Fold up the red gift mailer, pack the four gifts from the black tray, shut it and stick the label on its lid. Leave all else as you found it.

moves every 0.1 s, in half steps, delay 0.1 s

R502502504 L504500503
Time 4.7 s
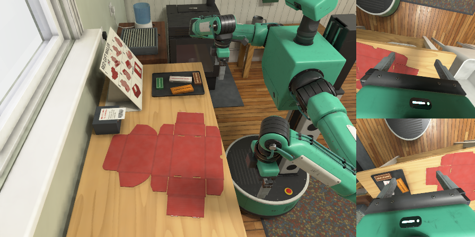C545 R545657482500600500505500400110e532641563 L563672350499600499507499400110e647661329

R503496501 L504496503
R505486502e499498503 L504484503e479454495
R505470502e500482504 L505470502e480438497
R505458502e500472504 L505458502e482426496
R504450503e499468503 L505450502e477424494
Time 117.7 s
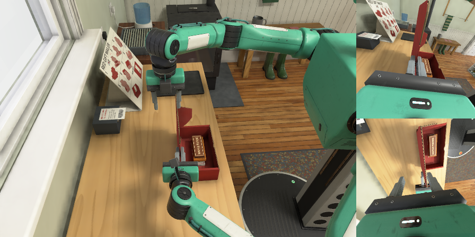C545 R492633394502600495600498508062e552603463 L502670378497517598600499503005e588664275

R512568501e497536481 L505502502499500503500
R541554510499500503500e493536517 L508502503498500505500
R564528510 L511502503498500510500
R573524505 L517502502498500517500
R574532504 L519504501498498522500
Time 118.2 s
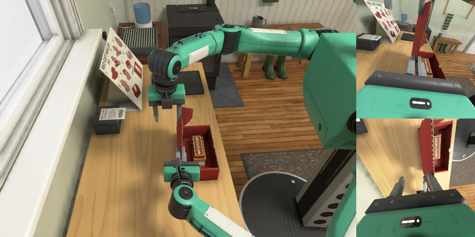C545 R494646392500600501600500508061e551609466 L503670378496518598600504503005e589665275

R570544504 L519506501499498523500
R565552504 L519506501498498526500
R558558503e499540516 L522508502499500528500e487514518
R554560503 L523510501498500530500e499518512
R549560504 L524512503497498533500
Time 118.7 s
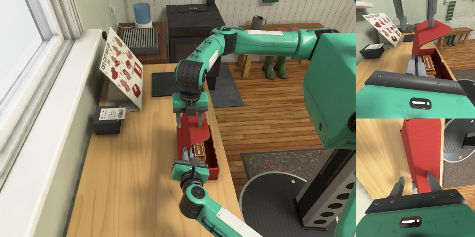C545 R512656393500600501600500508062e551617477 L509671379492518598596529502005e594666272

R542564503498500501500 L523514501498498535500
R530564502499500507500 L522516502498498535500
R519558501498500514500 L522516502498500535500
R508550503499500523500 L522518502497500533500
R504544503497500529500 L522520502497500533500
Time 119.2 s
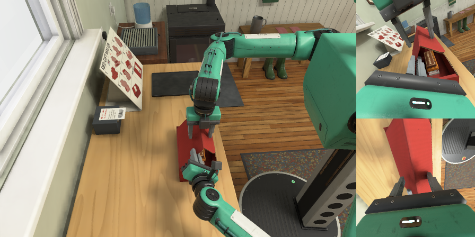C545 R521671394495600500600505508062e551626483 L515674379485516598580560502005e602671270

R503536501496500531500 L523522501496500536500
R505530502496500531500 L522524502496500536500
R508526503496500527500 L522524502498502535500
R512522501498500522500 L522526502496502536500
R514522502500500513500e501512502 L520528503496502536500e503536528
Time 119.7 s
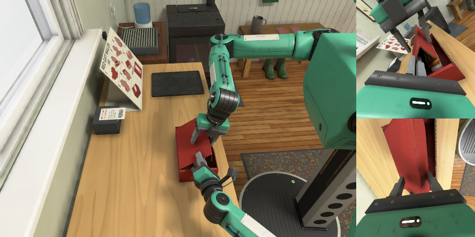C545 R522680394469595497595531507062e552630488 L520680380479513597555584501005e610678271

R517520502 L517528502497502533500
R512510501499500503500 L513518502498502522500
hold
hold
hold
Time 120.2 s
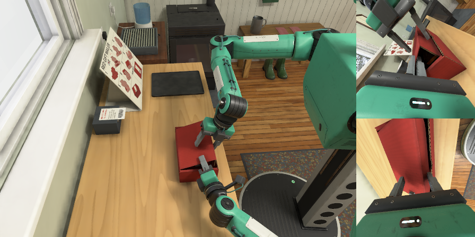C545 R526684394463593497593537507062e553631488 L522685380476510597534594499005e616683273

L504500503500500500500
hold
hold
hold
R514500506499500498500 L504500503498500501514
R530500509499498494500 L504500503498500501508
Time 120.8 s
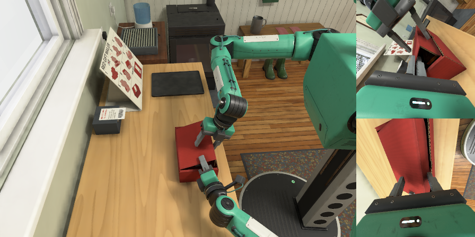C545 R526684394464593497593536508062e553631488 L522685380476510597534594499007e616683273

R538500512500498491500
R535500511503498492500 L506502495500502500500
R525504505501498493500 L512500462500502500497
R512504501500500496500 L519496429
R507504501501500497500 L522494421498502501500
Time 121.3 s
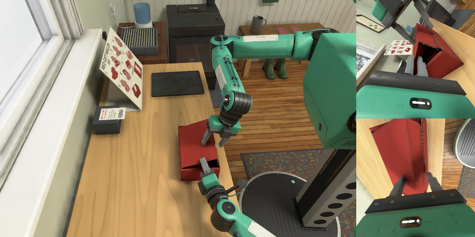C545 R533684397470595497595530509062e553632490 L524684374477510597534594498011e618682271

R507506501502500495500 L518494427494502501500
R510512502502500486500 L508496451483502502500
R513518502501500477500 L499498476474504502500
R513522502503500471500 L492498489468506503503
R510522502503500471500 L490500494464506505500
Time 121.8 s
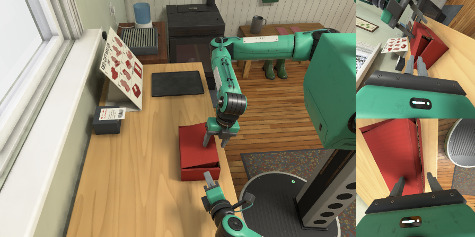C545 R535687397482598498598518509062e553634490 L525683360480524595533593483011e622671262

R508522503502500474500 L490498494463504506500
R505520502501500481500 L490498494463504503500
R504518503502500490500 L489498492463504503500
R503516501 L489498492463506503500
L489496492463506503500
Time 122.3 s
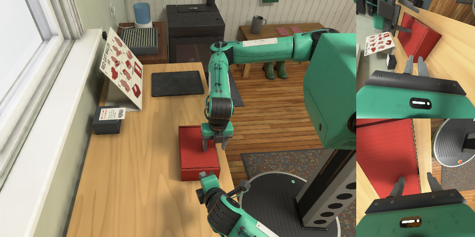C545 R536692397500600500600500510062e554638488 L521682358482555582527582450014e612659259

L487496493463506506500
L486498491463506506500
L488498490466504504500
L493496495479502502500
L500498500
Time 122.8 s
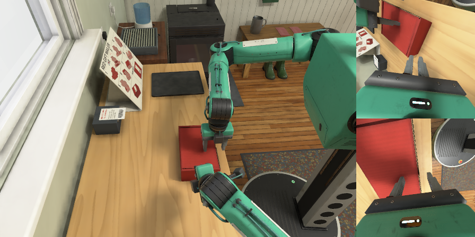C545 R536692397500600500600500509062e554638488 L518681356483578560521563425014e601655262

hold
hold
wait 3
L504502500
hold
hold
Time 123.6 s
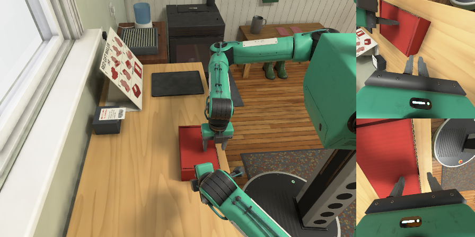C545 R536692397499600500600501509062e554638488 L518681356483579559521562424014e600654262

hold
R484476513499500503468
R459450526496498509500
R435450541492496520500e502468535
R419466552491496530500 L504498503
R407478560488496538500
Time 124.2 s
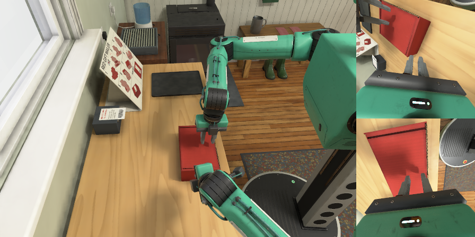C545 R526684402491600497599509511030e554633494 L518681355483579560521562424014e600654262

R400486564487494540500
R397486565486494543500
R397486565486494543500e526512559
R399488566486494543500 Le475508517
R401492565487494540500
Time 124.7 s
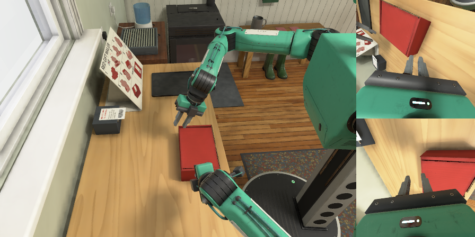C545 R498679419456588485588546512030e561632514 L518681356483579560521562424014e600654262

R405500563487494540500
R407508560486496539500
R412516557487496536500
R418524554489494535500
R420528553489494535500
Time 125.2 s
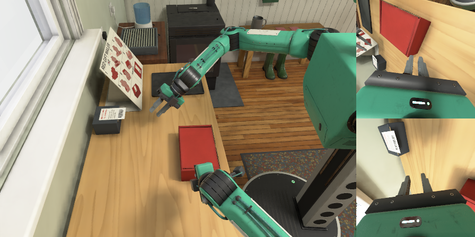C545 R471679436428564473565576509030e570639526 L518681356483579560521562424014e600653262

R421528552489496535500
R421528552488496533500
R429528546489496531500
R460520528492498520500
hold
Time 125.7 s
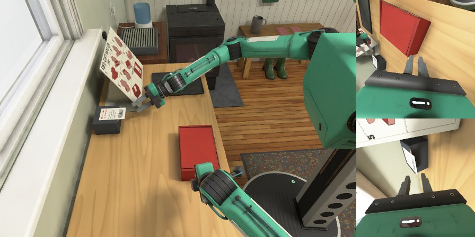C545 R450685450415539465540592505030e574654526 L518681356483579559521562424014e600653262

hold
hold
hold
hold
R505506497
